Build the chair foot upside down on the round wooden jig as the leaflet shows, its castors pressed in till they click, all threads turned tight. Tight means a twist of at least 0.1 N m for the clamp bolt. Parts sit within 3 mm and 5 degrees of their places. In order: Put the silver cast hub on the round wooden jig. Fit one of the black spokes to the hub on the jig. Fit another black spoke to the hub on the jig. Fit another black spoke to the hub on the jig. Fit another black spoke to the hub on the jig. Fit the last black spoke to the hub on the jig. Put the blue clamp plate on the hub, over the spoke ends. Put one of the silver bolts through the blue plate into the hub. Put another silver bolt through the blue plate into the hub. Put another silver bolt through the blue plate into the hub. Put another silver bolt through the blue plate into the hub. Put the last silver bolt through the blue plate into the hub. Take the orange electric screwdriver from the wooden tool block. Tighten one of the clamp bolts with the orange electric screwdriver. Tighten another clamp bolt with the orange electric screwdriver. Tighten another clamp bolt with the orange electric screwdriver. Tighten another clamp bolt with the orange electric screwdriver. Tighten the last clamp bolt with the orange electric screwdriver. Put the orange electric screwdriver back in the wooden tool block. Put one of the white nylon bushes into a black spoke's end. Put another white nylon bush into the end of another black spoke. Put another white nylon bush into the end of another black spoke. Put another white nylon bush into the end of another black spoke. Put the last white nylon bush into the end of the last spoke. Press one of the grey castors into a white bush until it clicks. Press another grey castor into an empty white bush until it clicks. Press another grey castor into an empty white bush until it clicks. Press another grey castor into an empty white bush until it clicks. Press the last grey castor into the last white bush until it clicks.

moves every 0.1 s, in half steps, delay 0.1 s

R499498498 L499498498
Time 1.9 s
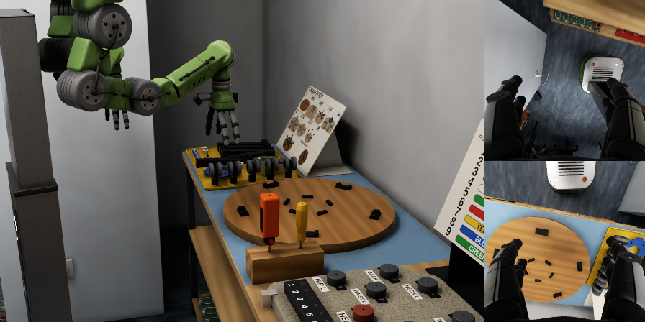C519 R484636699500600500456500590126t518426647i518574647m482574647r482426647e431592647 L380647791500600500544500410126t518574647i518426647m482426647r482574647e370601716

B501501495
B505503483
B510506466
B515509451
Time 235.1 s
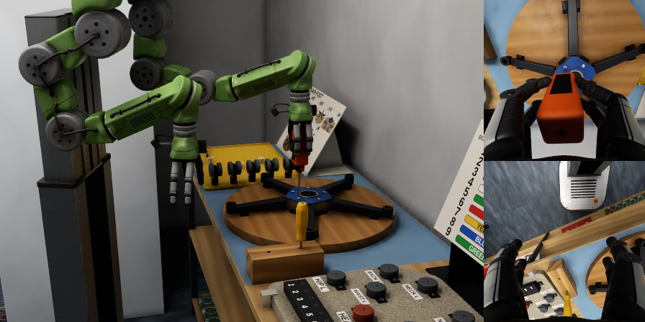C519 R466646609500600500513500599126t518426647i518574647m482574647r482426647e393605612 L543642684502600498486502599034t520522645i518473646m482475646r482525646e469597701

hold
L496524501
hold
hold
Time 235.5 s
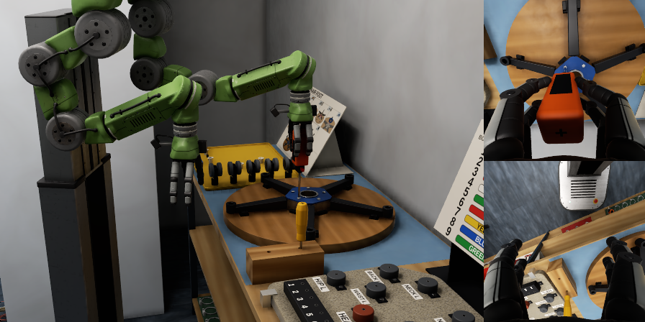C519 R466646609500600500513500599126t518426647i518574647m482574647r482426647e393605612 L543642684502600498486502599034t520522645i518473646m482475646r482525646e469597701

hold
L495524503
hold
hold
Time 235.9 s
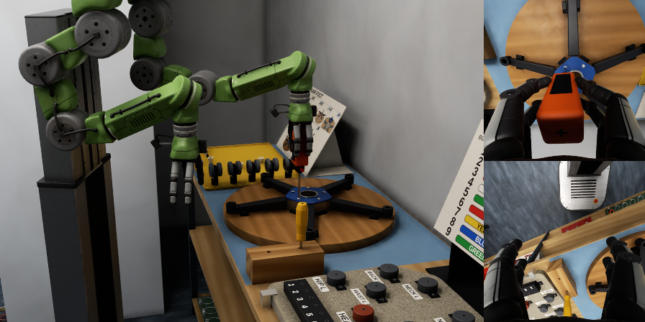C519 R466646609500600500513500599126t518426647i518574647m482574647r482426647e393605612 L543642684502600498486502599034t520522645i518473646m482475646r482525646e469598701

hold
L498522501
hold
hold
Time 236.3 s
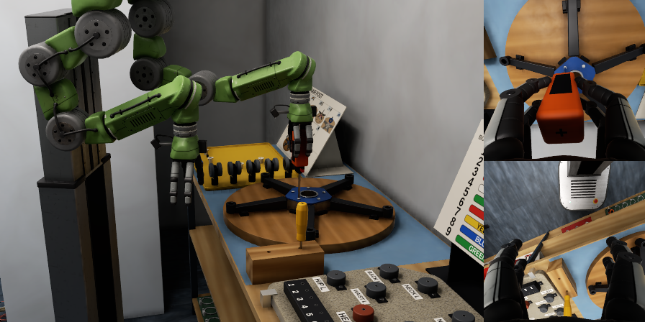C519 R466646609500600500513500599126t518426647i518574647m482574647r482426647e393605612 L543642684502600498486502599033t520522645i518472646m482476646r482525646e469598701

hold
hold
hold
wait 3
L496516501499500502500
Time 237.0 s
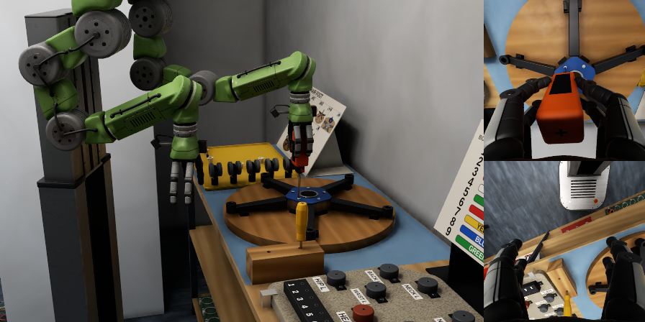C519 R466646609500600500513500599126t518426647i518574647m482574647r482426647e393605612 L543642684502600498485502599033t520522645i518472646m482476646r482525646e469598701

L496512501499494502500
L496508501499492502500
L498504501500492500500
L498496501500494500500
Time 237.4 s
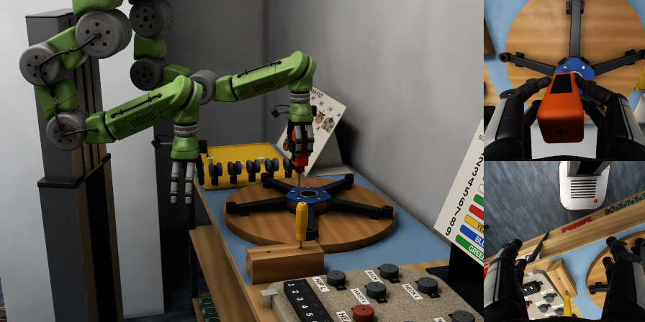C519 R466646609500600500513500599126t518426647i518574647m482574647r482426647e393605612 L543642684502600498478502598034t520522645i518473646m482476646r482525646e469597701

L496488501
L498484499
L497480497
L493470488
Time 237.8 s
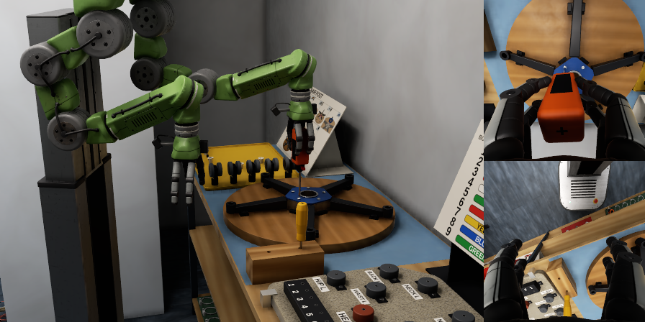C519 R466646609500600500513500599126t518426647i518574647m482574647r482426647e393605612 L543641684502600498477502597034t520522645i518473646m482476646r482525646e469596701

L490458475
L484454450500502500500
L478458426500504500500
L471462399500504500500
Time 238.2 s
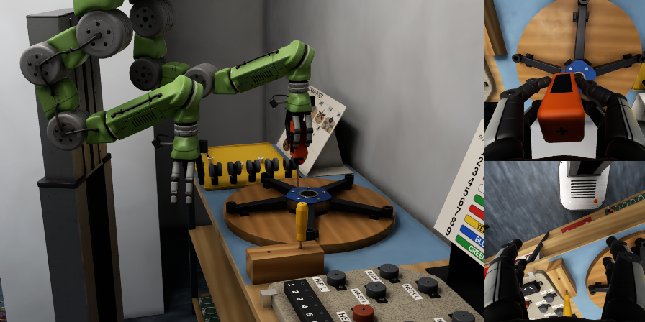C519 R466646609500600499513501599126t518426647i518574647m482574647r482426647e392605612 L541632676502600498478502598034t520522645i518473646m482476646r482525646e469592699

L467466382500504500500
L464474375499504502500
L463482373499504502500
L463490373498504499500e507488442
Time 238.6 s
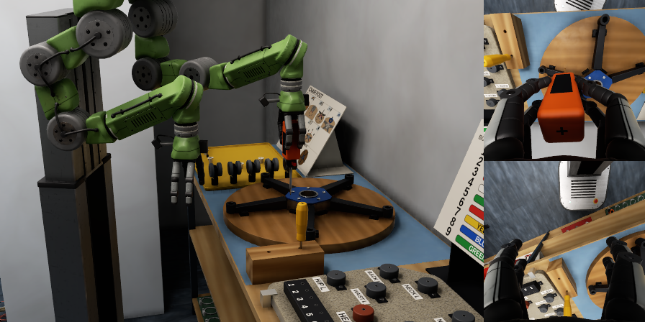C519 R466646609500600499513501599126t518426647i518574647m482574647r482426647e393605612 L534627651501600499481501598034t520522645i518473646m482476646r482525646e468585690

L463496373498504499500e508492438
L463502373498504499500e509488434
L465506373498504499500e508486432
L464516377498504499500
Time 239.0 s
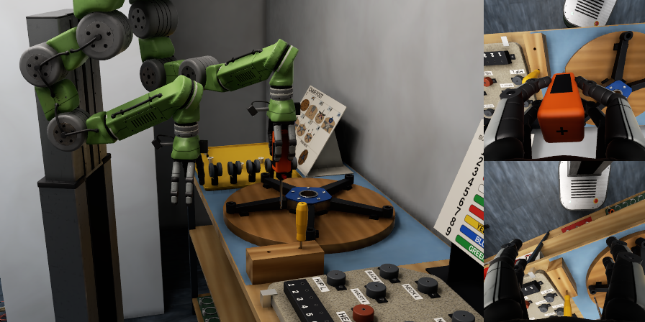C519 R466646609500600499513501599126t518426647i518574647m482574647r482426647e393605612 L526627623501600499484501599034t520522645i518473646m482476646r482525646e469582677

L466524386498504499500
L471532404498504499500
L478538426
L486542457
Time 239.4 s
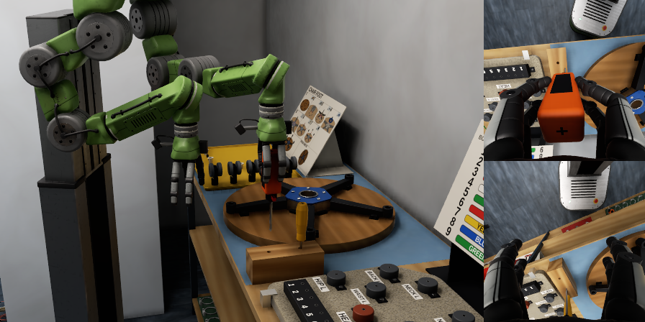C519 R466646608500600500513500599126t518426647i518574647m482574647r482426647e393606612 L519633600501600500487500599034t520522645i518473646m482476646r482525646e471580662

L494540482
L499524498
hold
hold
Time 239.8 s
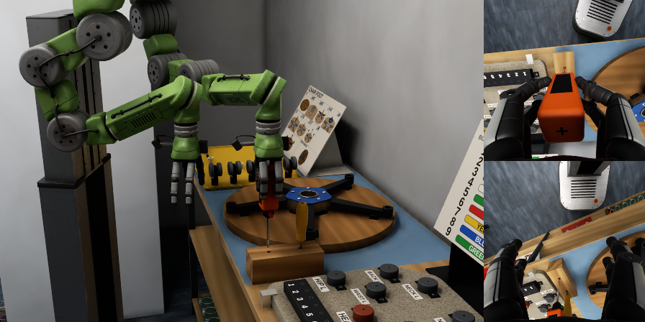C519 R466646609500600500513500599126t518426647i518574647m482574647r482426647e393606612 L518640595501600499487501599034t520522645i518473646m482476646r482525646e471582658

hold
hold
hold
L499498504
hold
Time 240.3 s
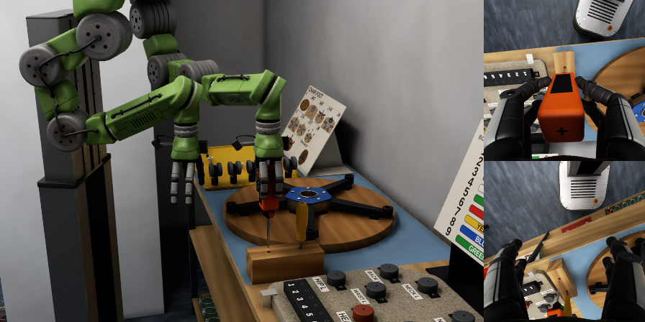C519 R466646609500600500513500599126t518426647i518574647m482574647r482426647e393606612 L518640595501600499487501599034t520522645i518473646m482476646r482525646e471582658

hold
hold
L499502504
L501510502
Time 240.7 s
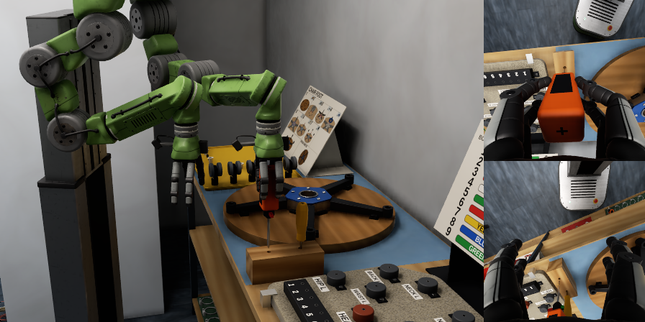C519 R466646609500600500513500599126t518426647i518574647m482574647r482426647e393606612 L518641596501600499487501599034t520522645i518473646m482476646r482525646e471582658

L501516502
L499518502
L498524501
L498532501
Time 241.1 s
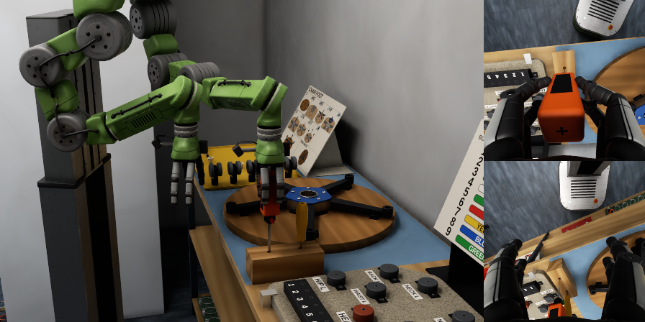C519 R466646609500600500513500599126t518426647i518574647m482574647r482426647e393606612 L518645596501600499487501599034t520522645i518473646m482476646r482525646e471584658

L497538503
L497538503
L497536503
L498530501
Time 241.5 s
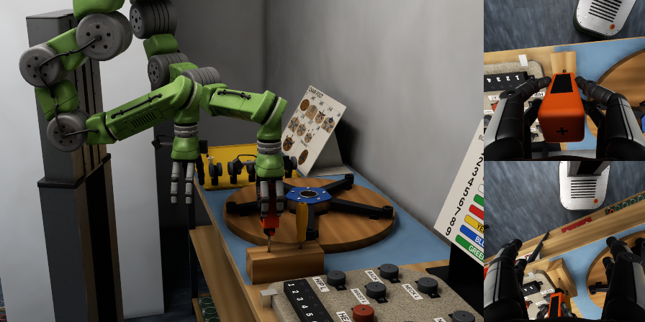C519 R466646609500600500513500599126t518426647i518574647m482574647r482426647e393606612 L518654596501600499487501599034t520522645i518473646m482476646r482525646e471587658

L499522502
L499514504
hold
hold
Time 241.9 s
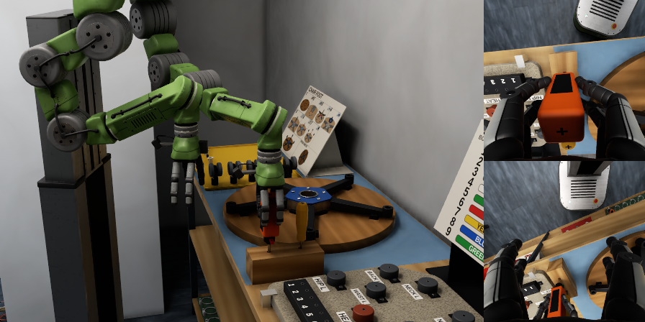C519 R466646609500600500513500599126t518426647i518574647m482574647r482426647e393606612 L518659596501600499487501599034t520522645i518473646m482476646r482525646e471589658

L498496501
hold
L498498501t499477491i499535486m499532486r499467486
Lt500492498i500513497m500512497r500488497
Lt500501500i500500501m500499500r500500501
Li500499500r500501500
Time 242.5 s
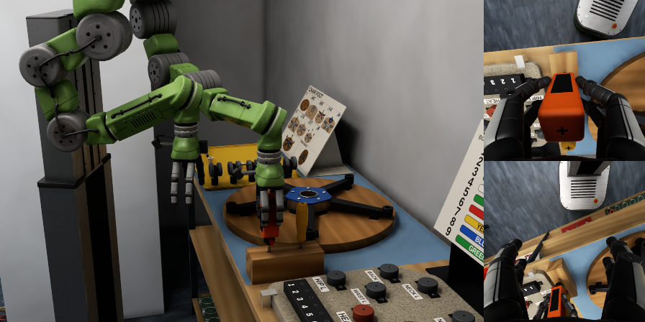C519 R466646609500600500513500599126t518426647i518574647m482574647r482426647e393606612 L518659596501600499487501599036t521524646i518472647m482475646r482527646e471589658

Lt500501499i500499499m500499499r500501499
Lt500501499i500499499m500499499r500501499
Lt499506500i500495500m500495500r500505500
Lt499510501i500492500m500491500r500509500
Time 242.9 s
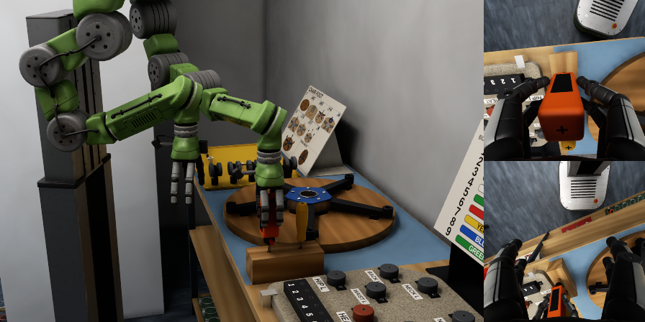C519 R466646609500600500513500599126t518426647i518574647m482574647r482426647e393606612 L518659596501600499487501599041t520526645i518469646m482472646r482529646e471589658

Lt499508501i500494500r500507500
Li500498500m500496500
Lt499502500r500501500
hold
L499496504
L499478504
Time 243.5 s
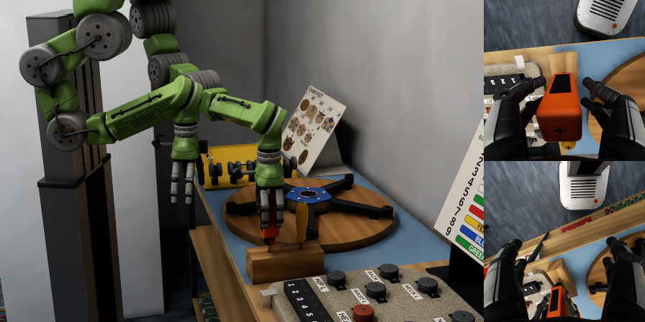C519 R466646609500600500513500599126t518426647i518574647m482574647r482426647e393606612 L518659596501600499487501599056t519536646i518463646m482465646r482536646e471589658

L498458501
L498438501
L497426503
Re500498500 L499430502e502478499
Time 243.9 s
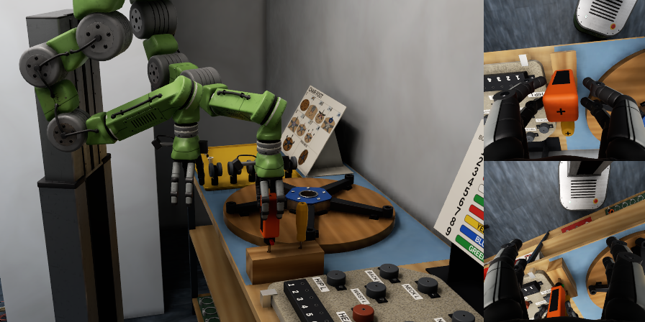C519 R466646609500600500513500599126t518426647i518574647m482574647r482426647e393606612 L518651596501600499487502599056t519536646i518464646m482465646r482536646e471586658

L499444502
L499468502
hold
L498498501
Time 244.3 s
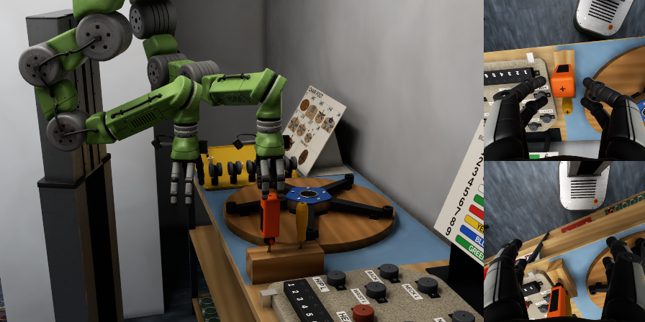C519 R466646609500600500513500599126t518426647i518574647m482574647r482426647e393605612 L518639596501600499487502599056t519536646i518464646m482465646r482536646e471582658

hold
hold
hold
L505490522498502499500t500495500i500505500m500505500r500495500
L514484543t500489500i500511500m500511500r500489500
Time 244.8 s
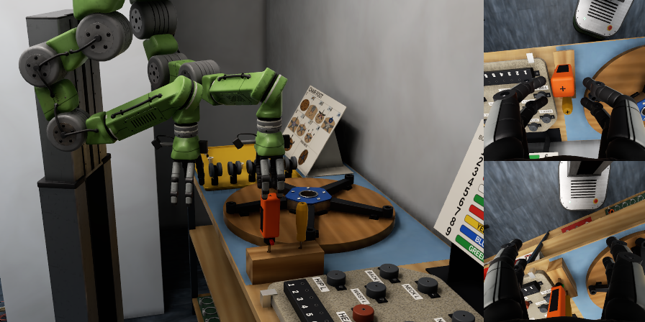C519 R466646609500600500513500599126t518426647i518574647m482574647r482426647e393605612 L518639596501600499487501599056t519536646i518464646m482465646r482536646e471582658

L522484568501504498500t500489500i500512500m500511500r500489500
L527488586t500497500i500505500m500505500r500495500
L530490605500506500500t500488497i500519495m500519495r500481495
L533492620500506500500t500497500i500503500m500502500r500497500
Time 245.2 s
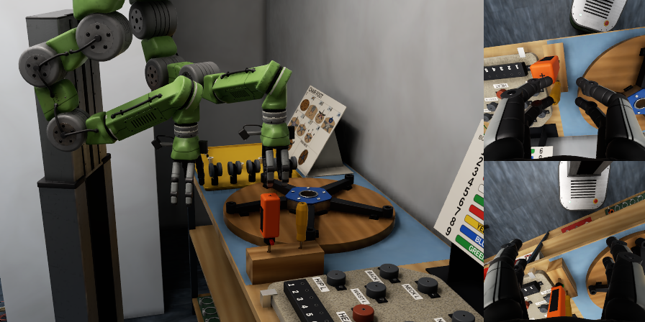C519 R466646609500600500513500599126t518426647i518574647m482574647r482426647e393605612 L523636608502600498489502599035t519525646i518474646m482475646r482526646e471585667

L529496627502506501500t500491498i500512497m500511497r500488497
L525498633502506501500t500504501i500494502m500494502r500506502
L519500631502506501500t500504502m500495502
L515500632502506499500
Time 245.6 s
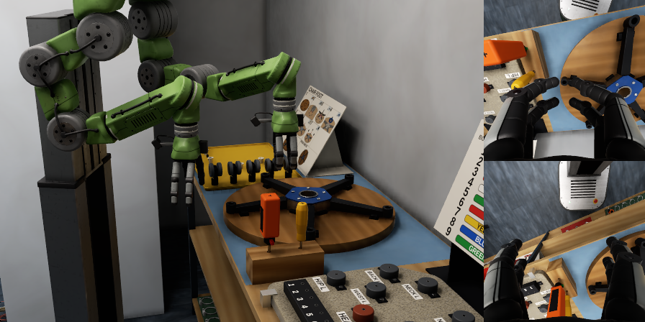C519 R466646609500600500513500599126t518426647i518574647m482574647r482426647e393605612 L530635635502600497494503600018t519518645i518484645m482484644r482516644e469589682

L511500633502506499500m500497501r500503501
L506500634502506501500
L502500635502506501500
L498500634502506499500
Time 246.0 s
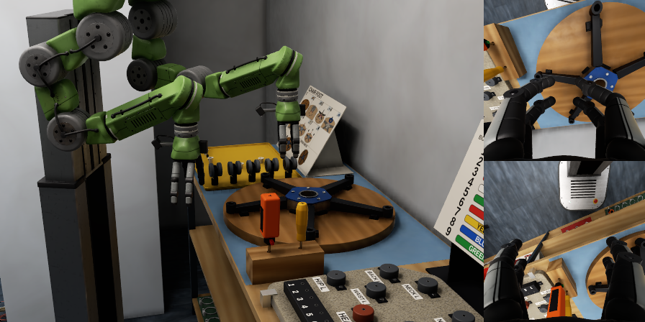C519 R466646609500600500513500599126t518426647i518574647m482574647r482426647e393605612 L533635663503600497498503600030t519523647i518477646m482478646r482523646e464593695

L492500632502506499500
L486500633502506501500
L482500632502506501500
L478500631502506499500
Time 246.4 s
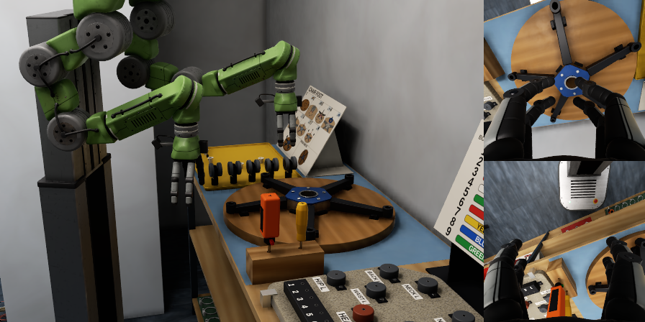C519 R466646609500600500513500599126t518426647i518574647m482574647r482426647e393605612 L533635691504600497503503600030t519523647i518477646m482478646r482523646e458595705

L474500630504506499500
L470500631504506501500
L466500630502506501500
L462500629502506499500
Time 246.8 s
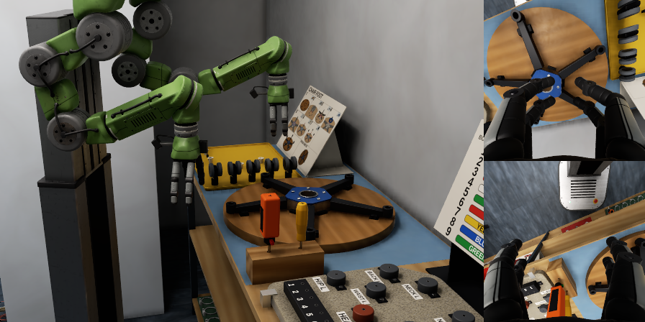C519 R466646609500600500513500599126t518426647i518574647m482574647r482426647e393605612 L528635719504600497507503600030t519523647i518477646m482477646r482523646e453597712

L456502627502506499500
L451504624502506501500
L447506623502506501500
L444510620
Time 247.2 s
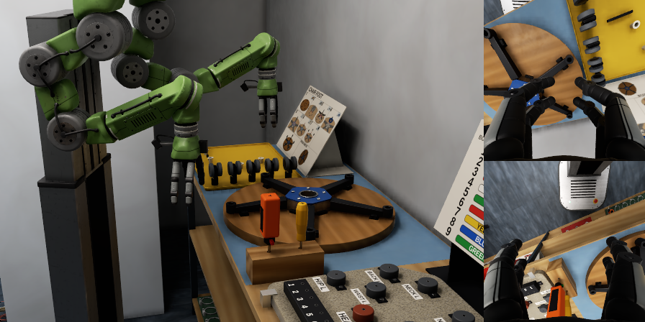C519 R466646609500600500513500599126t518426647i518574647m482574647r482426647e393605612 L520636746505600497512503599030t519523647i518477646m482477646r482523646e451598718

L440514619502504499500e494498531
L439516616504506499500e495500534
L435520613504508499500
L430528610502506501500
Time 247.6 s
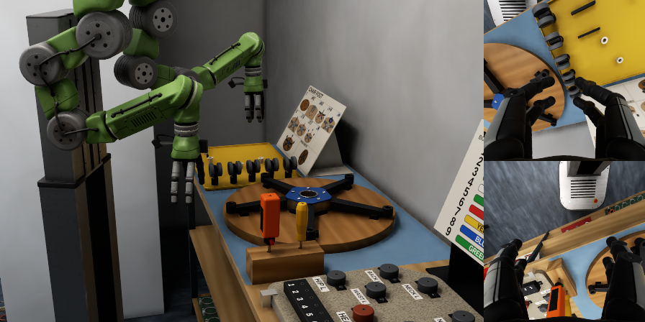C519 R466645609500600500513500599126t518426647i518574647m482574647r482426647e393605612 L508638772506600497516502599030t519523647i518477646m482477646r482523646e450598725

L427534607502506499500
L426540603504506499500
L425548598504506499500
L422554593502506501500
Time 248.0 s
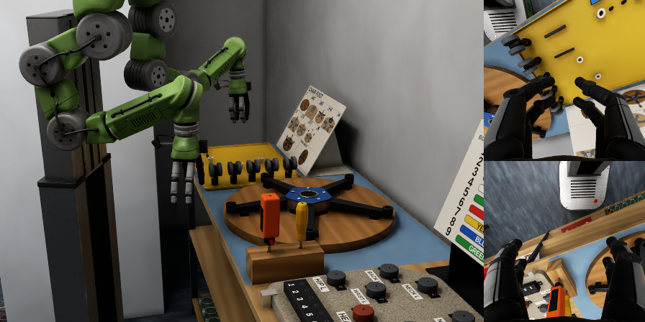C519 R466646609500600500513500599126t518426647i518574647m482574647r482426647e393605612 L493646795506600496521502598030t519523647i518477646m482477646r482523646e449603735

L422564583502506501500
L426576576504504499500
L433588565504504499500
L443594553504504499500
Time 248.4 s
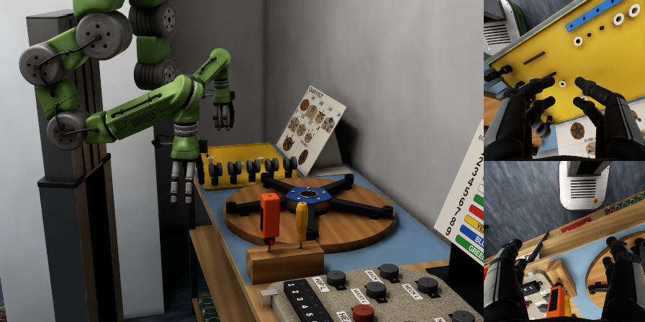C519 R466646609500600500513500599126t518426647i518574647m482574647r482426647e393605612 L478660814507600496525502597030t519523647i518477646m482477646r482523646e446608745

L457594536
L474586522504502501500
L485568511
L493552504
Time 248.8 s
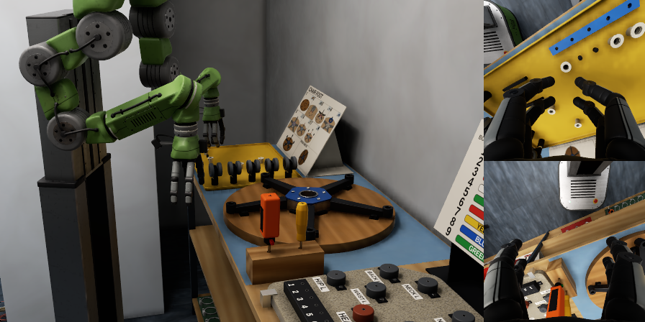C519 R466645609500600500513500599126t518426647i518574647m482574647r482426647e393605612 L469680823507600496527502596030t519523647i518477646m482477646r482523646e444612751

L498528501
hold
hold
hold
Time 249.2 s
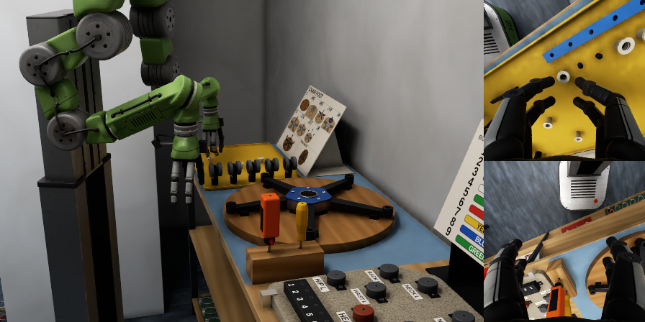C519 R466646609500600499513501599126t518426647i518574647m482574647r482426647e393605612 L468687824507600497527501596030t519523647i518477646m482477646r482523646e444613752

hold
hold
L501500496
L502498494
L499498496
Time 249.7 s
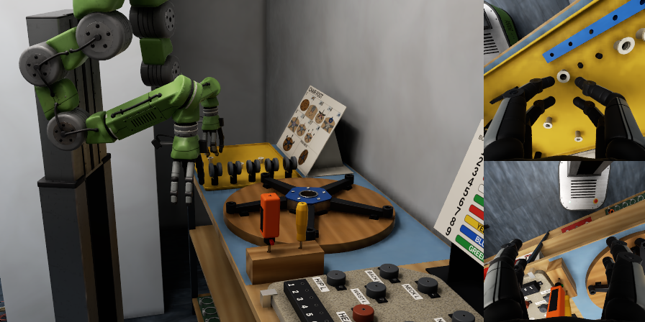C519 R466646609500600499513501599126t518426647i518574647m482574647r482426647e393605612 L468687823507600497527501596030t519523647i518477646m482477646r482523646e444613751

hold
hold
L499508498502500501500
L499516496
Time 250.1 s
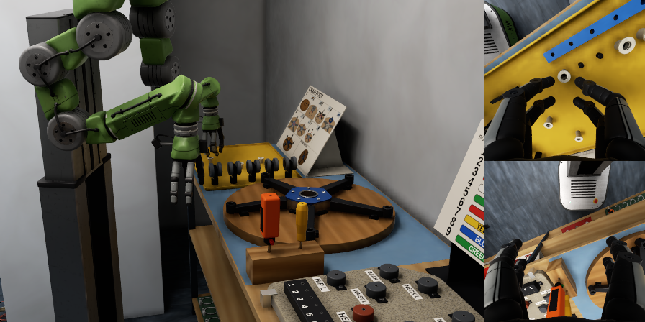C519 R466646609500600499513501599126t518426647i518574647m482574647r482426647e393605612 L468687823507600497527501596030t519523647i518477646m482477646r482523646e444613751

L499516496502500499500
L501512498
hold
hold
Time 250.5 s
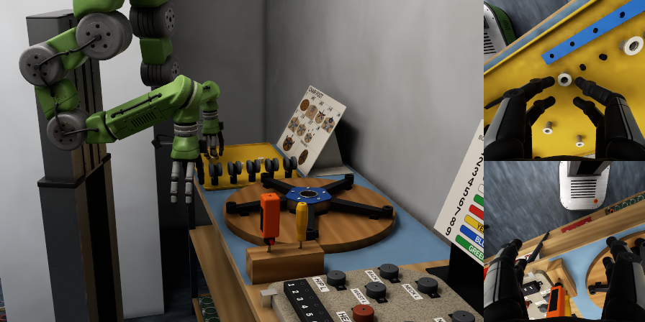C519 R466646609500600499513501599126t518426647i518574647m482574647r482426647e393605612 L468691823507600499527500596030t519523647i518477646m482477646r482523646e444614750

hold
L499500498t500494499i500504500m500505500r500495500
hold
Lt500494500i500504500m500505500r500495500
Lt500496500i500504500m500505500r500495500
